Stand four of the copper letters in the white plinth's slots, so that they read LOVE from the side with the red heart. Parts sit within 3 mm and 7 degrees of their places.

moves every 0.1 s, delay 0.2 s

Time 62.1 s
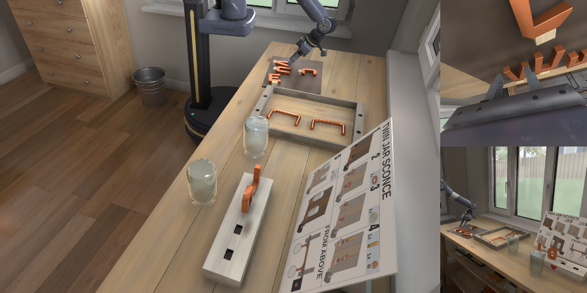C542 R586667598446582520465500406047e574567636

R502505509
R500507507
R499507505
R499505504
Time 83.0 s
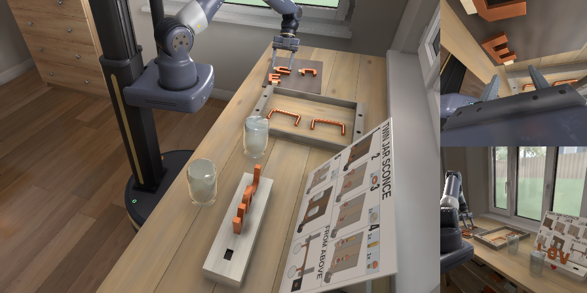C542 R564658559484584449598506480064e521552553

R494510511497496497500
hold
hold
hold
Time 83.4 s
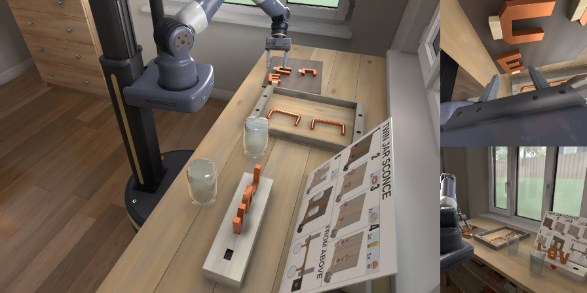C542 R562662565492582443599501487064e519556559

R499500499
hold
R499500498
R499500497
hold
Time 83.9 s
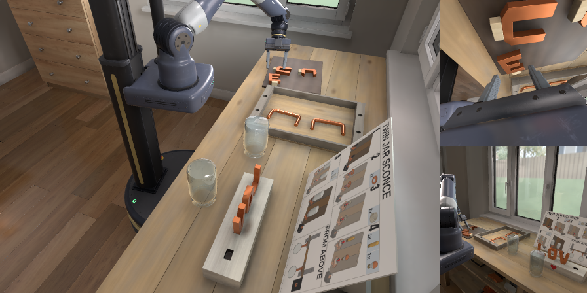C542 R562662565492582443599501486064e519556559

hold
R499499500
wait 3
R497505495500499500500
R495512491
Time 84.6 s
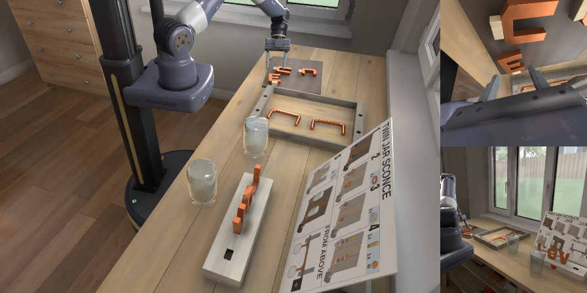C542 R562662564492582443599501486064e519555559

R495517489500499499500
R496519489500499499489
R497516491
R498510494
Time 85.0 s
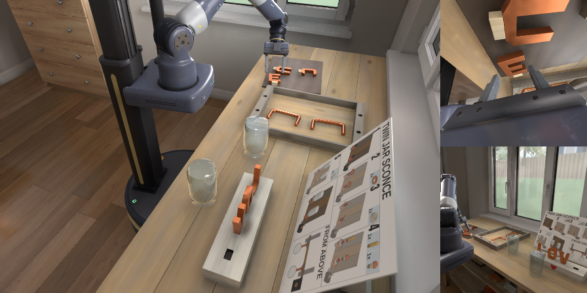C542 R560668561493582443599500488064e520557559

R499505497
R499501499
hold
R499499500500500500482
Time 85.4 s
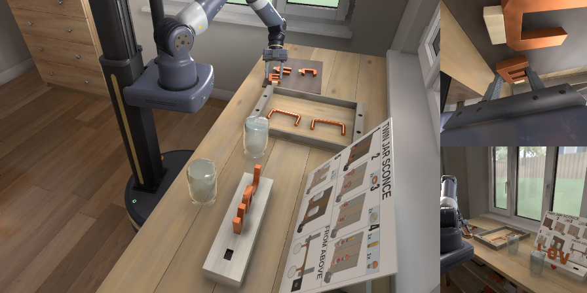C542 R560672559493582443599500488053e521559559

hold
hold
hold
hold
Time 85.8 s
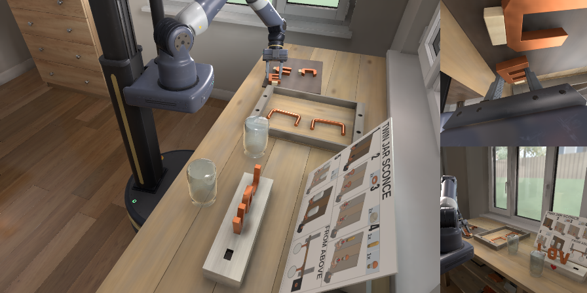C542 R559672559493582443599500488045e521559559

hold
hold
hold
R500498499
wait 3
R499489500
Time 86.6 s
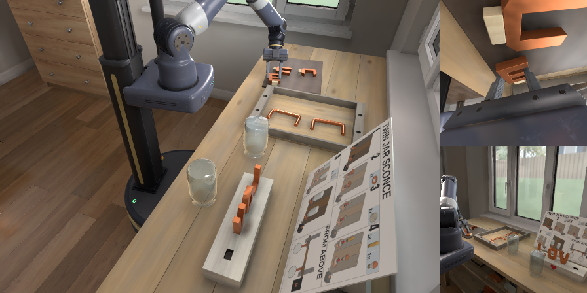C542 R560671559493582443599500488044e521558559

R499478498
R501466492501502501500
R503459483501505502500
R505461471502509503500
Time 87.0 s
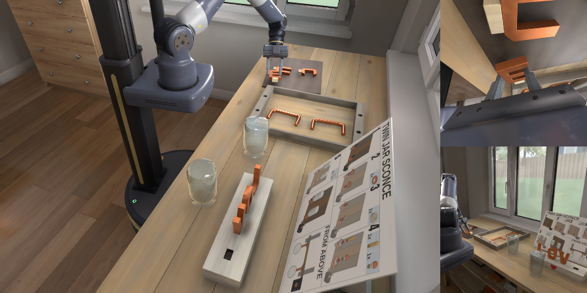C542 R560663558492582443599501487044e519553556

R507466461503512505500
R507472454504514506500
R507476452505515505500
R505480451505514504500
